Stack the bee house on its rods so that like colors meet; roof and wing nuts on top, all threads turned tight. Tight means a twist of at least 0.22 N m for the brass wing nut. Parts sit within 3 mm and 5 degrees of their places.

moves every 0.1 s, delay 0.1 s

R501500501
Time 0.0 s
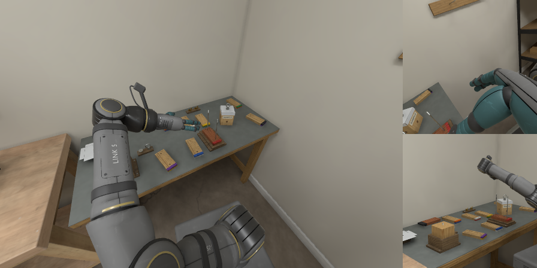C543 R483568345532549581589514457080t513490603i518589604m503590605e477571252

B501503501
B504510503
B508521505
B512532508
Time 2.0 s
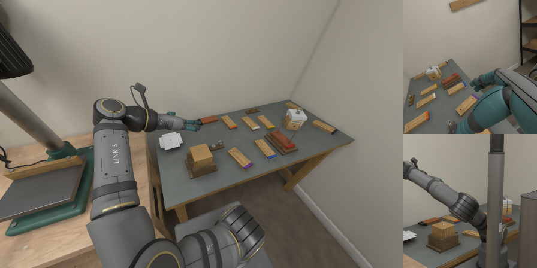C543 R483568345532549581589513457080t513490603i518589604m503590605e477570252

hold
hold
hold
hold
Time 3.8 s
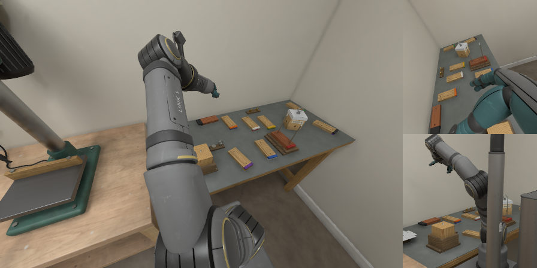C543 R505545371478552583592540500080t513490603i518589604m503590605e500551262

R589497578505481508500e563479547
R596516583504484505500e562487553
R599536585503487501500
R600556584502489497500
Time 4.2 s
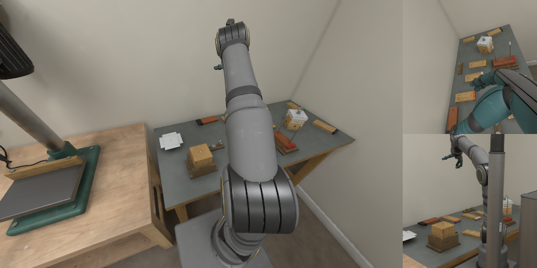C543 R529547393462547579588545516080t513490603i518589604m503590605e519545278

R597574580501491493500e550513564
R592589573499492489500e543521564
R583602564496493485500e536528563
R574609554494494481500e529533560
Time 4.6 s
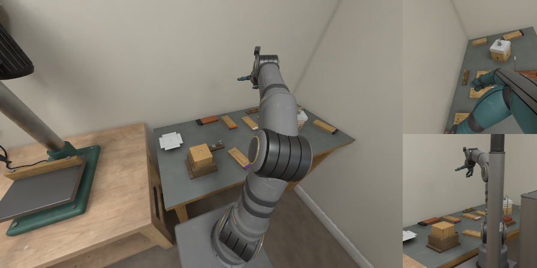C543 R558572416458552575589538524080t513490603i518589604m503590605e534551298

R564612544493494479500e524537556
R555609534492493478500e518539551
R545603525491492478500e513539545
R537593517491492479500e508537539
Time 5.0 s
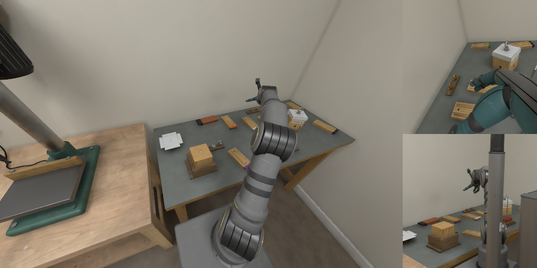C543 R577606428466566567594520529080t513490603i518589604m503590605e542562314

R529581511492492481500e505534532
R522567506493493483500
R516553503494494486500
R511538501495496490500
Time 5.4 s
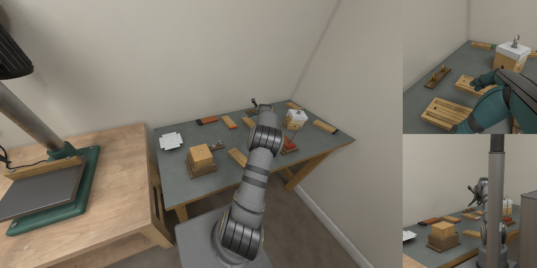C543 R586630430475577558593504535080t513490603i518589604m503590605e543572323

R506523501497497494500
hold
R501503500
R500501500500500499500
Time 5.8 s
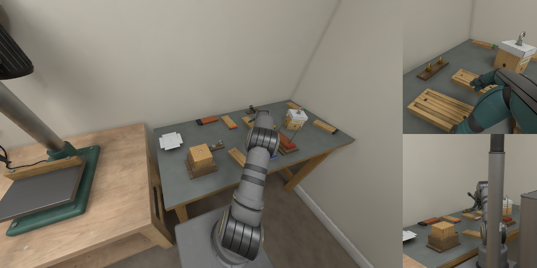C543 R588636430477580555593500538080t513490603i518589604m503590605e544575325

R500500500
hold
R500500500t500501501i500499501m500498500
R501509503t500505501i500495501m500495500
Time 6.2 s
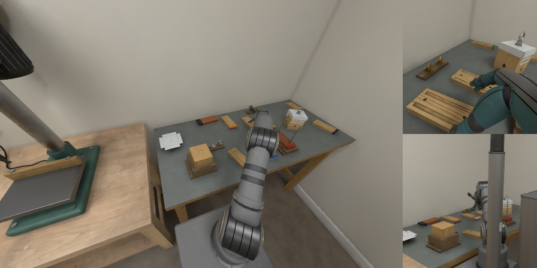C543 R588636430478580555593500538080t513490603i518589604m503589605e543575325

R502520507t500504501i500495501m500495500
R503532510t500506501i500496500m500495500
R504539512i500500499m500496500
R503536509t500503500i500502499
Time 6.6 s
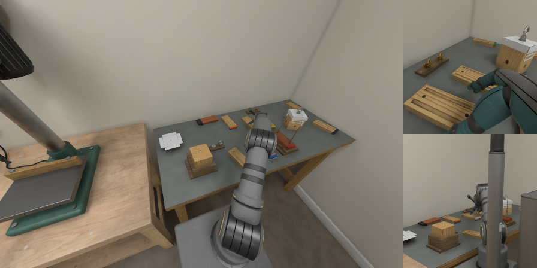C543 R589646433478580555593500538071t513497605i517579607m503583605e544581328

R502529505500500500500i500503498
R501518502i500503498
R500509500i500505498
Rt500504501m500498500
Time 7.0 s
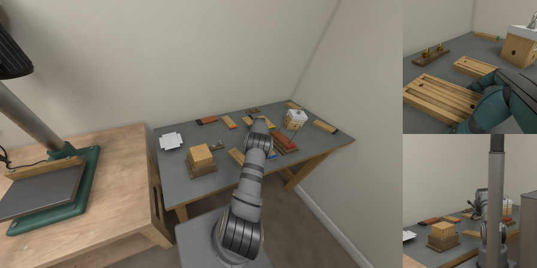C543 R589651434478580555593500538070t513497604i517579607m504581605e545586331

Rt500502500i500507498
Rt500507500i500501498m499492500
Rt500510500i500495499m499487501
Rt500511500
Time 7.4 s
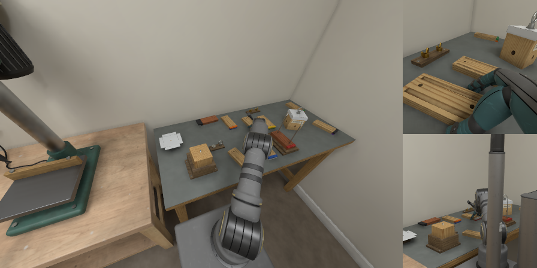C543 R589651434478580556593499538062t513504605i517579606m504577605e545586331

Rt500509500i501491499m499488500
Rt500498500i501490500m499500500
Rt500502500i500501500m499499500
Rt501518498i499493500m499494499
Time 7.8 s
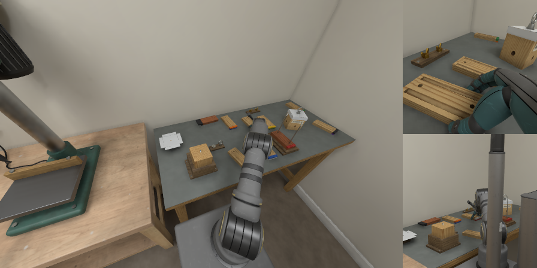C543 R589651434478580556593499538056t513505605i518573606m504575605e545586331

Rt502533493i499485499m499489498
Rt503537491i499478498m499486498
Ri500477497m499485498
Rt503536489i500474496m499483497
hold
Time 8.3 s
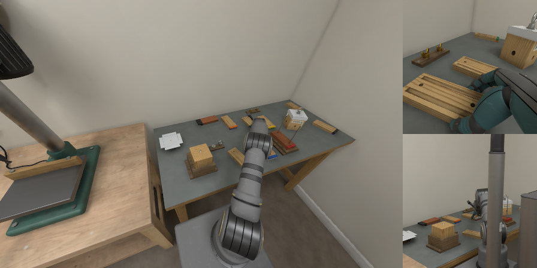C543 R589651434478580556593499538052t513510605i517574605m504574605e545586331

Ri499475496
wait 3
R500491499
R501477498t503535490i500476497m500484498
R506459493
R512444487500501500500t502534491i500477497
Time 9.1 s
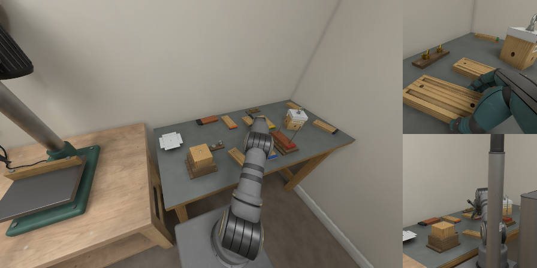C543 R590644433478580555593500538052t513509605i518574605m504574605e545583329

R518435481
R521431478500502500500t502533491i499478497m500485498
R522429477m500486498
R522428477500502500500t502533492
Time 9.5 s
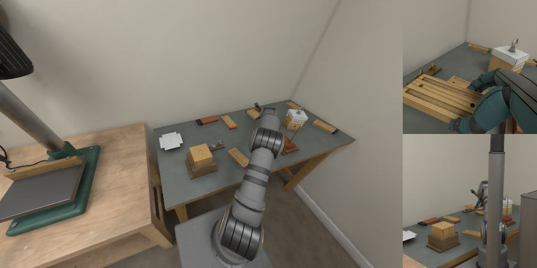C543 R596626427479580555593500536052t513509605i517573605m504574605e547573322

R523428477500502500500
R524429476500502500500
R528434472500502500500
R533441466500502500500
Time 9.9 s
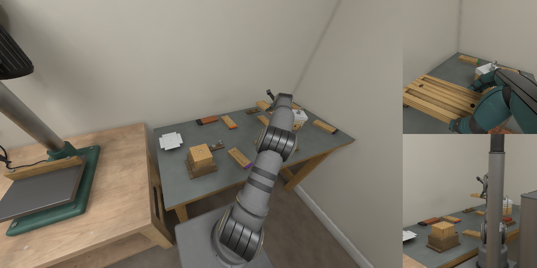C543 R604602419480580556594500534052t513509605i517573605m504574605e549567315

R540456458500502500500
R547471452500502500500t502533492i500480498
R551485448
R552495448500502500500
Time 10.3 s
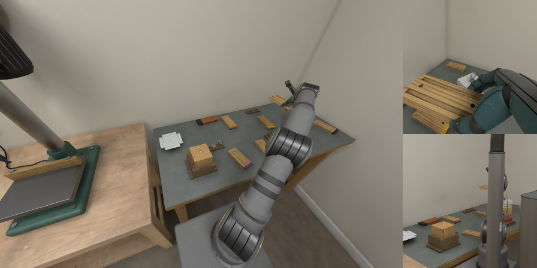C543 R617593406481580556595500532052t513509605i517573605m504574605e553563308

R546499454t502534491i500478497
R537502463
R523501476
R512501488
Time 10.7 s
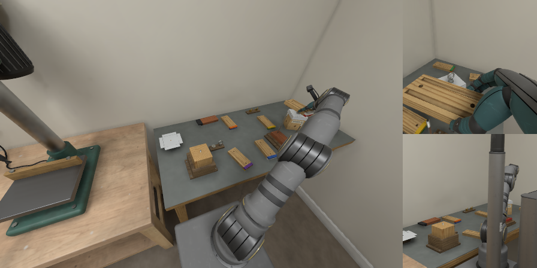C543 R629592393482580557595500531052t513509605i518573605m504574605e557562302

hold
hold
hold
R491502494501500500500
R484505487502500501500
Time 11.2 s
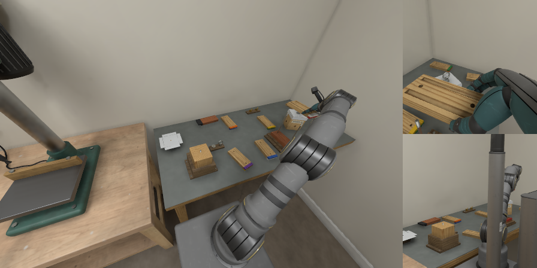C543 R631593392482580557595500531052t513509605i518573605m504574605e558562301

R480510484
R482514485502500501500
R488517491
R493518496501500500500
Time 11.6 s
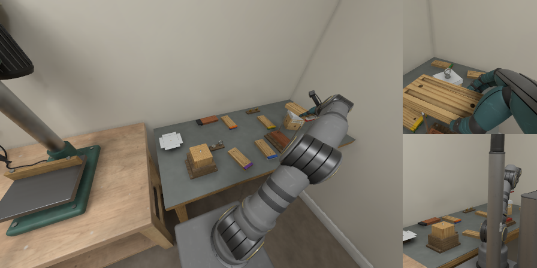C543 R625597388481579559595500531052t513509605i518573605m504574605e553557295

R497515498
R499511500
R499507500
R500505501
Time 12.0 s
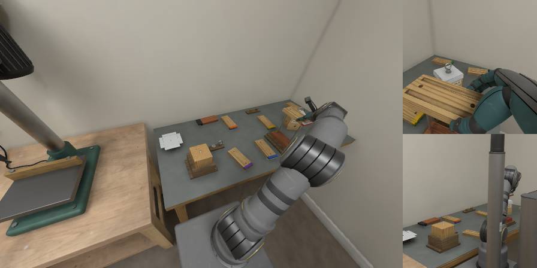C543 R624600387481579559595499531052t513509605i518573605m504574605e553556295

R500505501
R500505501
R499505500
R499504500
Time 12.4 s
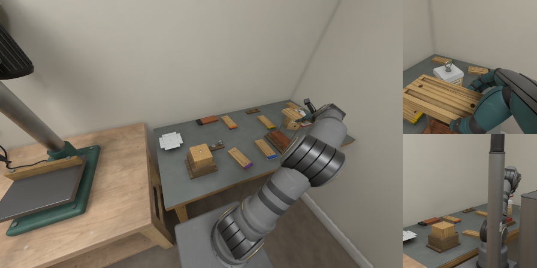C543 R624602387481579559595499531052t513509605i518573605m504574605e553556295

hold
hold
hold
R500500500
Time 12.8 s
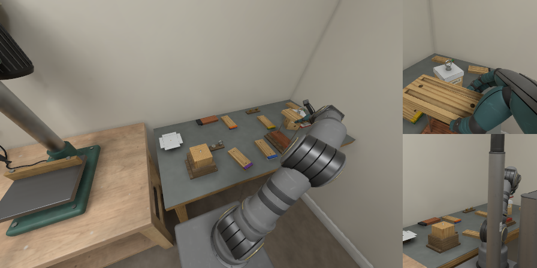C543 R624603387481579559595499531052t513509605i518573605m504574605e553556295

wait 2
R500511500t504534491i499479497
R500524501
R500542501
R500554501
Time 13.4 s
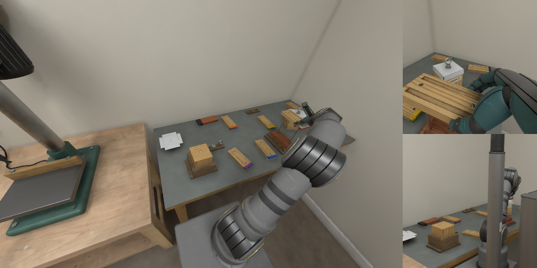C543 R624609387481579559595499531052t514509605i517573605m504573605e555557295

R499562500
R499564500
R499560500
R499553500
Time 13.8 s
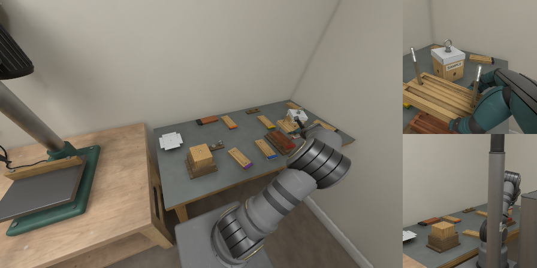C543 R624628387481579559595499531052t514509605i517573605m504573605e561562296

R500540500t502533491
R499529500t501526495i500484499m500490499
R500516500t500509499i500495500m500497500
Rt500499500i500501500m500501500
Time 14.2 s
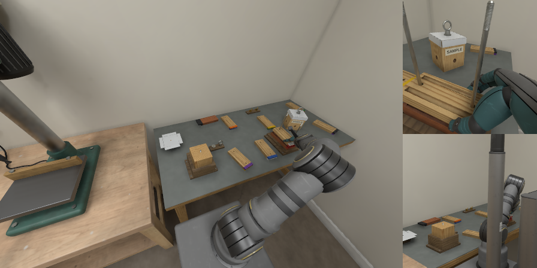C543 R624639387481579559595499531053t514508604i517574605m504574605e566566296

Rt500499500i500501500m500501500
Rt500499500i500502500m500502500
Rt501499500i500502500m500502500
Rt501495500i500505500m500506500
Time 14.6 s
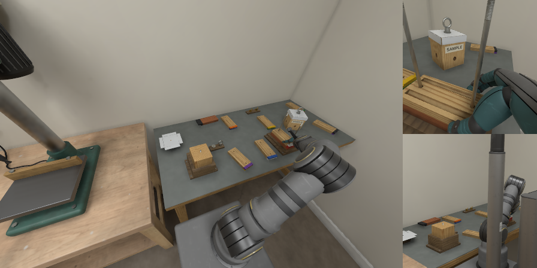C543 R624640387481579559595499531058t513506604i517576605m504576605e566566296

Rt500488499i500510500m500510500
Rt499491500i500508500m500508500
Rt499495500i500502500m500503500
Ri500497500m500498500
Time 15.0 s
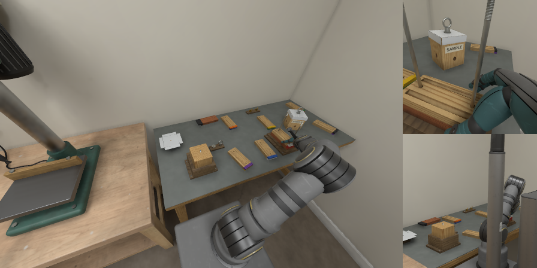C543 R624640387481579559595499531074t513496604i517582606m504583605e566566296

Rt500501500
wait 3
R503495490
R507488479
R509476468
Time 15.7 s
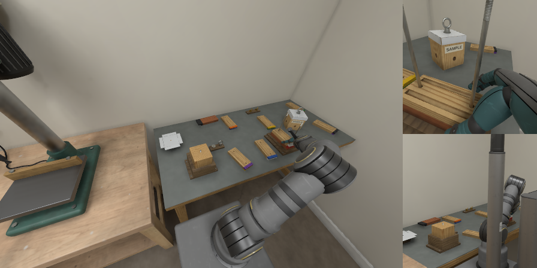C543 R625638383481579559595499531072t513497604i517582605m504582605e566566294

R507463464
R500449472499500500500
R492436482e466471485
R485429492498500500500e460472493
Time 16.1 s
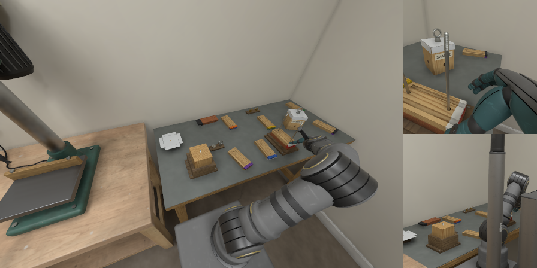C543 R626625375482579559595499531072t513497604i517582605m504582605e561558286

R480427496498501500500e458475495
R469440496498501500500
R459459495498501500500
R456497494
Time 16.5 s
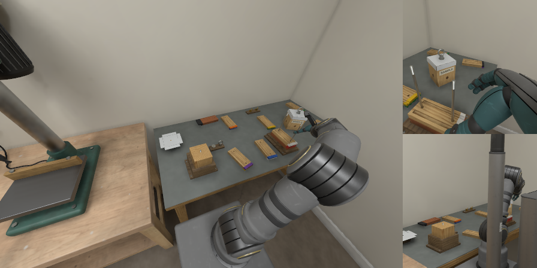C543 R618605374482580558596500530072t513497604i517582605m504582605e547551284

R459530495498500500500
R464556496498500500500
R467567496498501499500
R468570495
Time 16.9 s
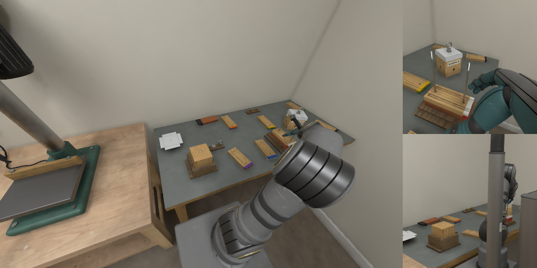C543 R606617372483581556596500529072t513497604i517582605m504582605e542549283

R469569495498501500500
R473560495
R477549497
R485531498499500500500
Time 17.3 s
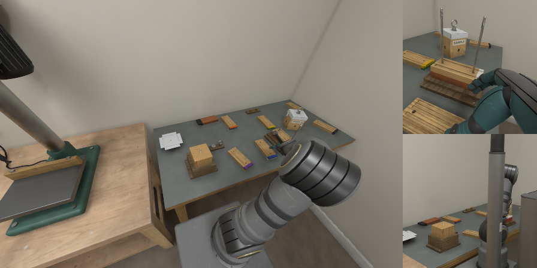C543 R597638371483582555596500529072t513497604i517582605m504582605e547551285

hold
R497505500
hold
hold
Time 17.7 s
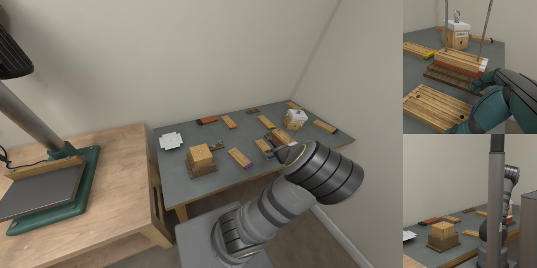C543 R595641370484582555596500528072t513497604i517582605m504582605e549551285

hold
R498508505
R497516508
R497523510500499500500
R497525509
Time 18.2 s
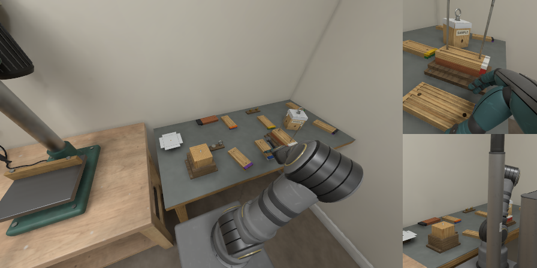C543 R595646372483582555596500529072t513497604i517582605m504582605e551553287

R498522506
R499517503
R499511502
R500505501
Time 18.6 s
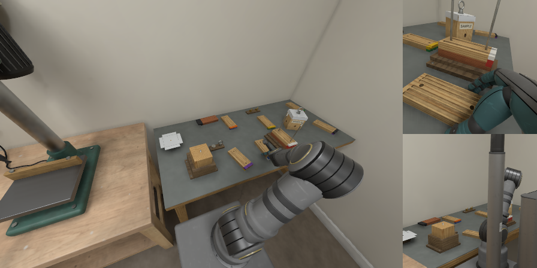C543 R594651373483582555596500529072t513497604i517582605m504582605e556556290

hold
Rt500504500i501498500m499497500
Rt500509500i501492500m499491500
Rt500513500i500489500m499488500
Rt500512500i500489500m499488500
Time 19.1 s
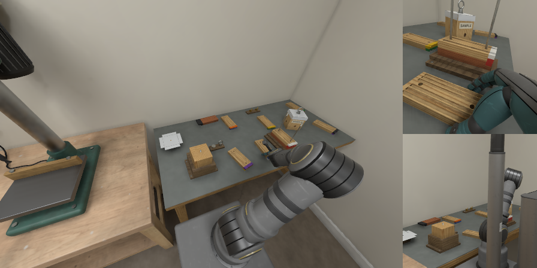C543 R595651373484582555596499529062t513503604i518577606m504579605e556556290

Rt500505500i500495500m499489500
Rt500513500i500493500m499498500
R498502500t501527496i499484499m499494499
Rt503539490i499476496m500490498
Rt503537490
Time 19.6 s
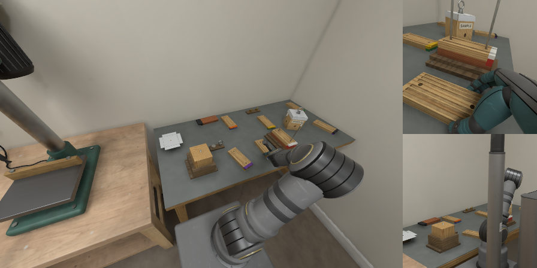C543 R595651373484582555596499529052t513509605i518573605m504574605e556556290

Rt503537490i500473495m500486498
Rm499486498
Ri499473495
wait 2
R499490501
R501477502
R507459505
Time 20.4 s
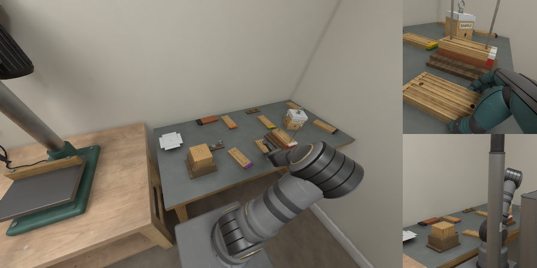C543 R595648374483582555596500529052t513509605i517573605m503573605e555555289

R513446507
R519437510500499500500t503536490i500475496m500487498
R521430512
R523427514t502535490m500488498
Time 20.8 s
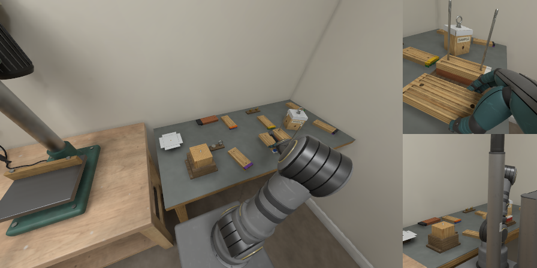C543 R600629376483582554595500530052t513509605i517573605m503573605e544550289

R523426514
R524427513500499500500
R525428513
R529432515t503534491i500476496
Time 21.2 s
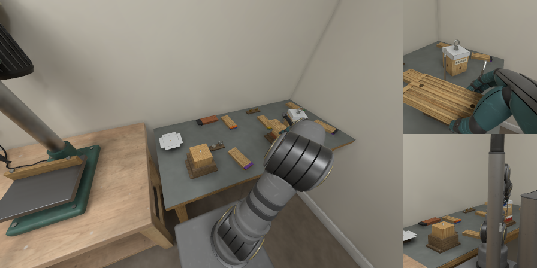C543 R607609380482582554595501531052t512509605i517573605m503573605e539549290

R535438519
R545456524501499500500
R553474529t503533492
R552490527
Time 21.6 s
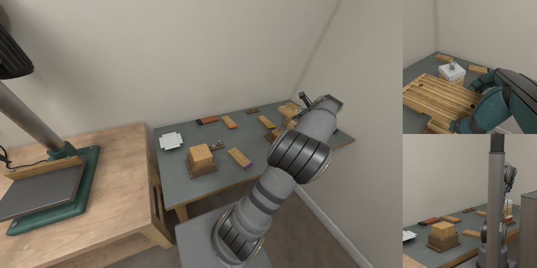C543 R619593387481582554595501532052t512508605i518573605m503573605e547554297

R545498524
R529500515
hold
hold
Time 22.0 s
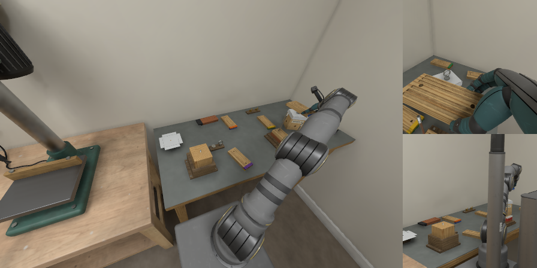C543 R631593392481582554595501532052t512508605i518572605m503573605e557564304

R501499501500500499500
hold
hold
hold
R491502494502500500500
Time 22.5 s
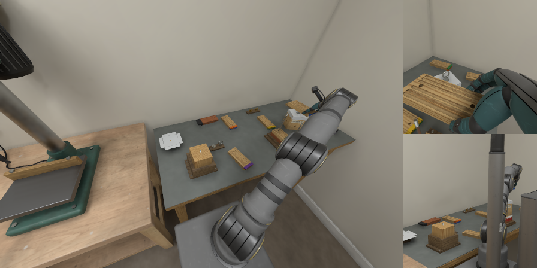C543 R631593392481582554595500532052t512508605i518572605m503573605e557564305

R483505488503500501500
R478510484503501501500
R480513485
R487518490
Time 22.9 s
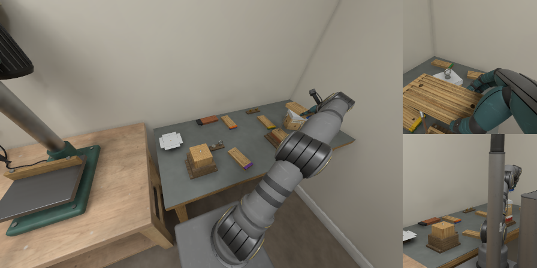C543 R626596388481580557595500531052t512508605i518572605m503573605e552558300

R493519495501500500500
R497516498e502498494
R499510499
R499506500
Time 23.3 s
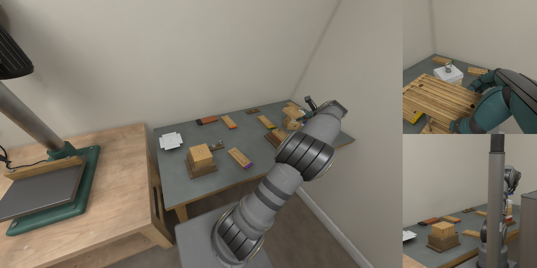C543 R624600387481580558595500531052t512508605i518572605m503573605e551556297

R499505500
R499505500
R500505500
R500505501
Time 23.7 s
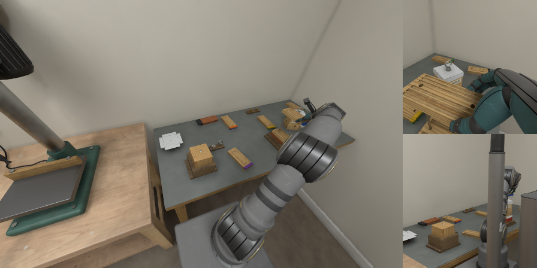C543 R624602387481580558595499531052t512508605i518572605m503573605e552556297

R500504501
R499503501
hold
hold
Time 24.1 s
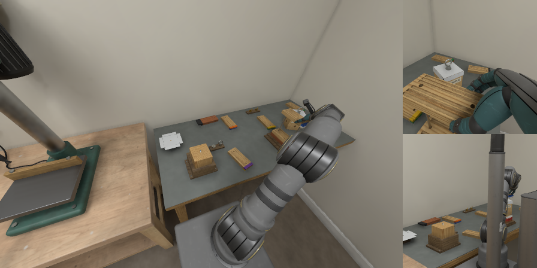C543 R624603387481580557595500531052t512508605i518572605m503573605e552557297

Ri499477497m501489499
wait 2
R500509500
R500521500t504534491i499476496m500488498
R500537500
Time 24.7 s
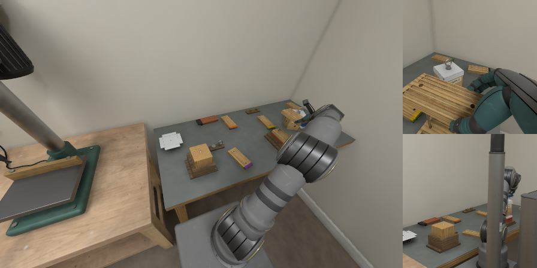C543 R624604387481580557595499532052t512509605i517573605m504573605e552557297

R500548500
R500555500
R500558500
R500553500
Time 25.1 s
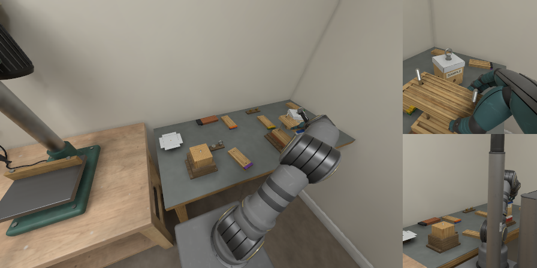C543 R624619387481580557595500532052t513508605i517573605m504573605e557560298

R499546500
R499534500
R499524500t502526495i500482498m500491499
R500513500t500509500i500494500m500497500
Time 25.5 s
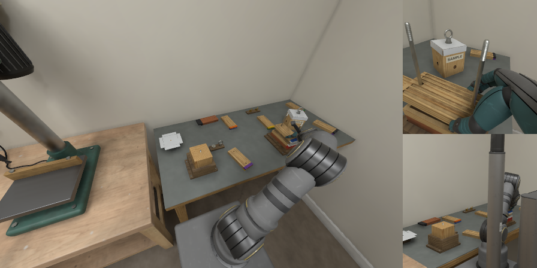C543 R624634387481580557595500532052t513508605i517573605m504573605e562563298

R500506500t500499500i500501500m500501500
R499502500499500501500t500499500
Rt500499500i500502500m500502500
Rt500499500i500502500m500503500
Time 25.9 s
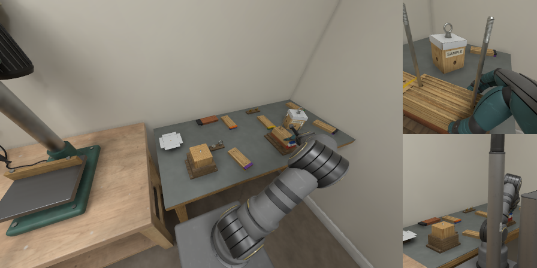C543 R624635387481580557595500532057t513505605i517574605m504575605e562564298

R500500501500500500500t500495499i500506500m500506500
Rt500489499i500511500m500511500
Rt500491500i500508500m500507500
Rt500495500i501502500m500503500
